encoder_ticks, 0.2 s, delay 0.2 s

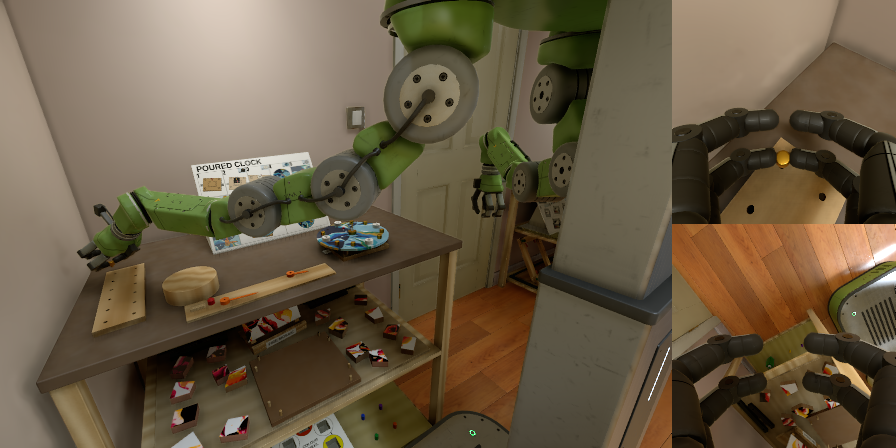R joints 37 -38 96 50 127 139 -60, 368 -414 849, 0 0 -100, -86 51 0, 30, tips 18 -23 131, 18 23 131, -18 23 131, -18 -23 131. L joints 41 45 18 30 18 -47 95, 693 703 893, 65 47 -60, 59 -81 0, 7, tips 18 11 131, 18 -12 130, -18 -13 131, -18 12 131. Torso joints 640. Base. Camera -230 537 1211, 81 -47 -34, -51 -86 -5
2473,1616,3145,2622,3490,3634,1362,30,18,-23,131,18,23,131,-18,23,131,-18,-23,131,2512,2560,2254,2393,2256,1514,3126,7,18,11,131,18,-12,130,-18,-13,131,-18,12,131,640,0,0,2048

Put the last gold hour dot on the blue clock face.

2473,1616,3145,2621,3490,3634,1362,30,18,-23,131,18,23,130,-18,23,130,-18,-22,131,2512,2556,2261,2397,2257,1507,3130,8,18,12,131,18,-12,130,-18,-9,130,-18,9,129,640,0,0,2048
